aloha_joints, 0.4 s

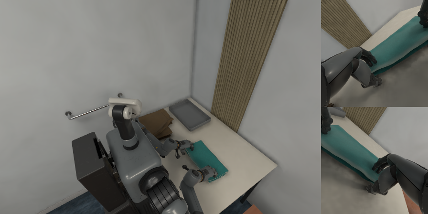R joints 10 56 -67 126 -23 -67 90, 431 -134 24, 23 -1 -97, 97 -3 23, 50, tips 16 14 123, 27 80 124, 6 80 124, -16 81 121. L joints 16 48 -71 122 -21 -70 87, 440 79 24, 22 -2 -97, -97 3 -22, 50, tips 17 -14 123, 27 -80 125, 6 -81 125, -16 -80 121. Torso joints 604. Base. Camera -6 -427 1034, 34 68 -64, 86 -50 -8
[0.275, 0.846, -1.234, 2.132, -0.371, -1.219, 1.522, 0.52, 0.017, -0.014, 0.123, 0.027, -0.080, 0.125, 0.006, -0.081, 0.125, -0.016, -0.080, 0.121, 0.167, 0.986, -1.164, 2.196, -0.408, -1.177, 1.572, 0.52, 0.016, 0.014, 0.123, 0.027, 0.080, 0.124, 0.006, 0.080, 0.124, -0.016, 0.081, 0.121, 0.604, 0.000, 0.000, 0.000]

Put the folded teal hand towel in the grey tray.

[0.275, 0.844, -1.235, 2.122, -0.372, -1.214, 1.525, 0.48, 0.017, -0.017, 0.123, 0.027, -0.077, 0.125, 0.006, -0.078, 0.125, -0.016, -0.077, 0.121, 0.166, 0.986, -1.164, 2.189, -0.409, -1.169, 1.575, 0.49, 0.017, 0.017, 0.123, 0.027, 0.078, 0.124, 0.006, 0.078, 0.124, -0.016, 0.078, 0.121, 0.603, 0.000, 0.000, 0.000]
